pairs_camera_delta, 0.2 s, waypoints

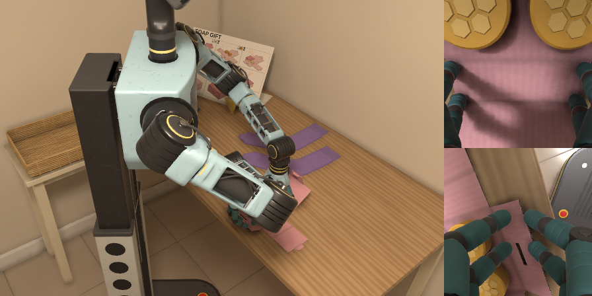R 80 225 1341, 24 80 55, -93 35 -11, 11, tips 19 -14 131, 19 13 131, -19 18 132, -19 -14 131. L 178 176 1457, -2 79 61, -61 -50 62, 110, tips 18 63 131, 19 -63 131, -19 -63 131, -19 63 132. Base. Camera 1032, 3 -79 -61

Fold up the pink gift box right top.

R: position x=+7 y=-9 z=+0 rotation rx=+0.3 ry=+0.6 rz=+0.0 thumb thumb_x=+0 thumb_y=+0 thumb_z=-1 index index_x=+0 index_y=+0 index_z=+0 middle middle_x=+0 middle_y=-20 middle_z=-8 ring ring_x=+0 ring_y=+0 ring_z=-1 | L: position x=-1 y=+6 z=+4 rotation rx=-0.3 ry=-0.1 rz=+0.1 grip=-15 thumb thumb_x=+0 thumb_y=-4 thumb_z=+1 index index_x=+0 index_y=+2 index_z=+1 middle middle_x=+0 middle_y=+2 middle_z=+1 ring ring_x=+0 ring_y=-6 ring_z=+1 | base forward=+0 left=+0 turn_left=+0.0
